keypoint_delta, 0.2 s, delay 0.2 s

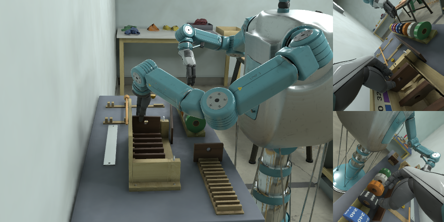R 112 427 1592, 0 100 0, 10 0 -100, 40, tips 15 19 124, 24 74 125, 6 74 125. L -79 469 1247, -12 99 4, 12 6 -99, 6, tips 15 -37 124, 24 -57 126, 6 -58 125. Base. Camera 601, 1 34 94, 100 -3 0

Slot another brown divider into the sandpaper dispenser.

R499500500500500504501500495t500501500i500500500m500501500 L498506499502500494501500503t500501500i500498500m500499500 B500500500
